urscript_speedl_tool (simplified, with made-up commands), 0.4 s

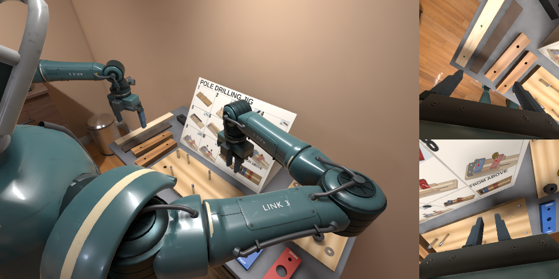R 66 505 441, 0 100 0, 62 0 -78, 26. L -328 474 658, -1 100 0, 93 0 -37, 110. Base. Camera 618, -2 66 75, 100 2 0

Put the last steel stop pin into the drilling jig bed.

right: speedl(in_tool([0.095, 0.205, 0.003, 0.00, -0.01, 0.14]), a=5)
right: rq_move(196)
left: speedl(in_tool([0.000, 0.000, 0.000, 0.00, 0.00, 0.00]), a=5)
left: rq_move(0)
set_base([0.000, 0.000, 0.000])
